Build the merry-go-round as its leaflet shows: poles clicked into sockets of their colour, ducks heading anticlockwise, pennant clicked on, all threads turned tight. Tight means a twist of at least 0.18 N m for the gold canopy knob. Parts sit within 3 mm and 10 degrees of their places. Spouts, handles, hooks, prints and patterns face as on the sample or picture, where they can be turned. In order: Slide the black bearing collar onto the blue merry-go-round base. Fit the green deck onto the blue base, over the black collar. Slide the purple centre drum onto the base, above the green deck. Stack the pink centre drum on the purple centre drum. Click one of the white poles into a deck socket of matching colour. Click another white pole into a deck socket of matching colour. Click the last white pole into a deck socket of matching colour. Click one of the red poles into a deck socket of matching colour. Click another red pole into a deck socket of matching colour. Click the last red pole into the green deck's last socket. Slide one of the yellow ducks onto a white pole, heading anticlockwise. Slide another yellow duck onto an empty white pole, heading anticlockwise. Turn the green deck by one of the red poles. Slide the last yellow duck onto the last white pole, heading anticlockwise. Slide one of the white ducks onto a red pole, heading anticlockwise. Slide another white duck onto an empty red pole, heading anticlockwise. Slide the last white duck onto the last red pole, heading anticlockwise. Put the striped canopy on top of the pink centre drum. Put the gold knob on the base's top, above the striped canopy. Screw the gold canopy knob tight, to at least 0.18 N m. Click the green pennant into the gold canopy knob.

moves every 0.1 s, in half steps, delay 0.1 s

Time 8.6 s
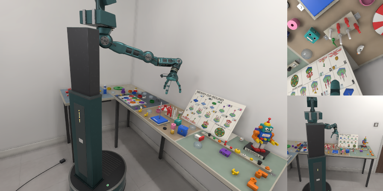C518 R563581540500600500552500585148t500416653i573542653m427542653e507516546

hold
R500506500e500506500
R500520500e500520500
R500536500e500534500
R500546500e500538500
R501548502e503532500
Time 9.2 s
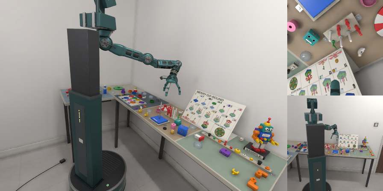C518 R563587540500600500552500585148t500416653i573542653m427542653e507520546

R501544502e501536502
R500534500e497552500
Re497536500
hold
R500498500
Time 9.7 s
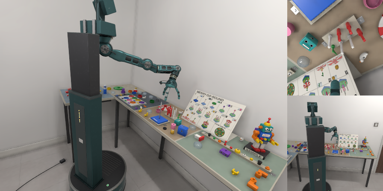C518 R563595540500600500552500585148t500416653i573542653m427542653e508531546

hold
hold
R500508490500494500500t500502500i499499500m501499500
R498518481500490500500t500507500i494497500m506497500
R496524475499486498500t500512500i490494500m510494500
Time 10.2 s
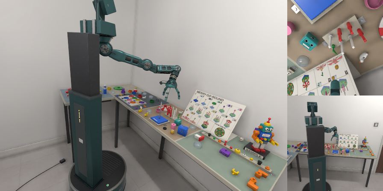C518 R563597539500600500550500587148t500417653i572542653m428542653e507532546

R495524471499484496500t500511500i490494500m510494500
R489528463501482494500t500508500i491495500m509495500
R484532457501480492500t500505500i491495500m509495500
R477532454500478490500t500504500i491495500m509495500
R472530451499478488500t500505500i491495500m509495500
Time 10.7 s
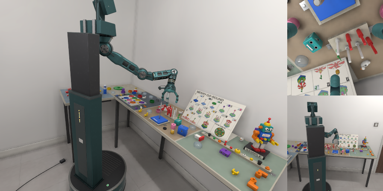C518 R561604529505600501535498594117t500432653i557533653m443533653e500551541

R469530451500478487500t500507500i491495500m509495500
R469530451502478486500t500508500i490494500m510494500
R474532450502478486500t500508500i491495500m509495500
R478534449503478488500t500508500i496498500m504498500
R484538449503480488500t500508500i500500499m504498500
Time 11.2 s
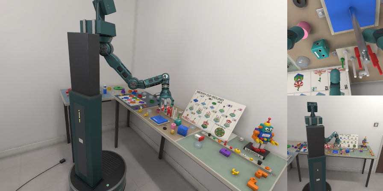C518 R553613516517599504513494599090t500442653i545526653m456525653e484571534

R491542449503480488500t500508500i501500500
R494546449503480490500t500502500i492496499m508495499
R495546451503482490500t500519496i470483492m527484491
R497546457502484493500t500503500i497498500m499500500
R498546461502486496500
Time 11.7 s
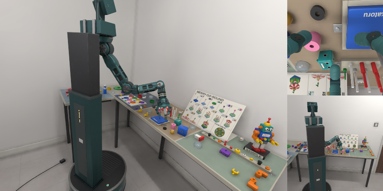C518 R551626501524596512493490599051t500460651i527516649m474515649e472580525

R497542467500488497500
R498538474500492497500t500497500
R500532480500494497500
R501524484500496500500
R499512493500498500500
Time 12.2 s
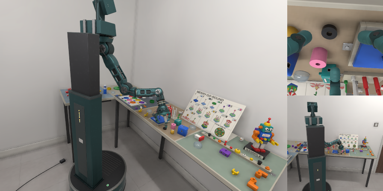C518 R551635495525596515485489598077t500453652i540523652m459523653e470580522

hold
R500500500
R500500500
Rt500503500i491495500m509495500
Ri484491503m512493500
Ri477487496
Ri472484489
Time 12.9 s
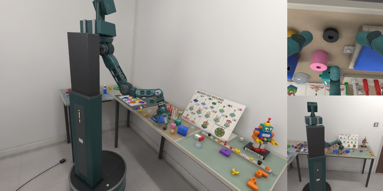C518 R551636494525596515484489598067t500455652i534520653m465520653e470580522

Ri473484486
Ri475486483
Ri478487480
Ri480489478
Ri485491478
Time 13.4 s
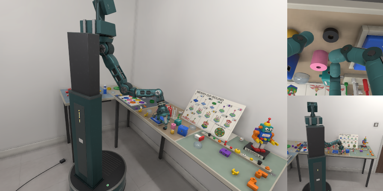C518 R551636494525596515484489598039t500455652i496497635m471517653e470580522

Ri491495481
Ri496498485
Ri499499487
Ri500500489
R500502500t500504499
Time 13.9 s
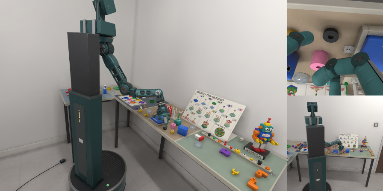C518 R551636494525596515484489598050t500456653i481489606m471517653e470580522

R500508500t500506497
R498516501t500507497
R497522500t500505497
R497522500498498501500
R500522500
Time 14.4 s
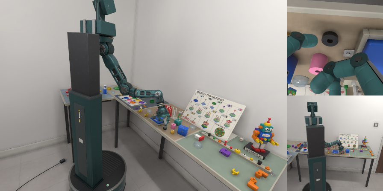C518 R551639494525596515484489598045t500463649i481489599m471517653e470580522

R500522500
R500514500
Rt500499500
hold
hold
R498510501502502499500t500500499
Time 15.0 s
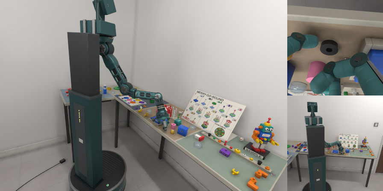C518 R551644494524596514484490598045t500463648i481489599m471517653e470580522

R498520501
R498516501t500501499
Rt500499499
Rt500497499
Rt500497499
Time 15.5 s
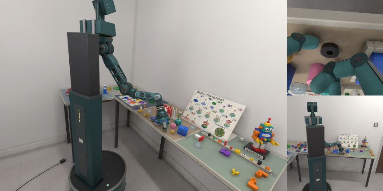C518 R551645494526596514484490598044t500464646i481489599m471517653e470580522

hold
R497504502t500498500
R497502500t500498500
hold
Rt500498500
Rt500498500
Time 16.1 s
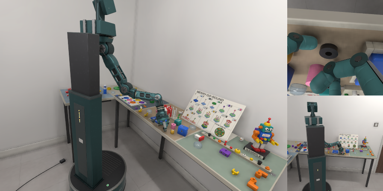C518 R551646494525596515484489598045t500463643i481489599m471517653e470580522

Rt500498500
Rt500498500m506497500
Rt500511500
Rt500511500m506497500
Rm505497500
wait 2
